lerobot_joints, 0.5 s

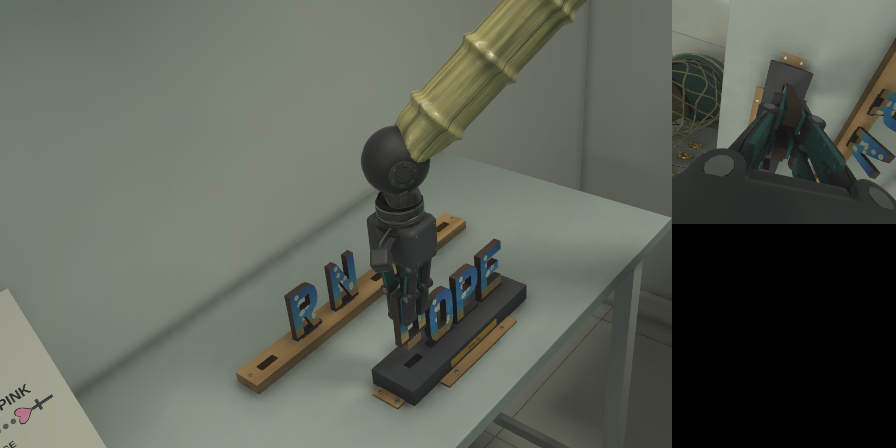R joints 148 -9 19 98 -4 -48 143, 725 28 998, 0 0 -100, 87 -49 0, 11. Torso joints 561. Camera 532 886 1704, 26 -80 -54, -96 -24 -12
{"j1.pos": 147.6, "j2.pos": -9.3, "j3.pos": 19.4, "j4.pos": 98.2, "j5.pos": -3.7, "j6.pos": -48.2, "j7.pos": 142.8, "grip.pos": 10, "t1.pos": 560.6}

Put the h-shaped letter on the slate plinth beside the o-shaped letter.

{"j1.pos": 146.3, "j2.pos": -9.8, "j3.pos": 19.0, "j4.pos": 98.7, "j5.pos": -3.5, "j6.pos": -46.4, "j7.pos": 142.6, "grip.pos": 0, "t1.pos": 560.6}
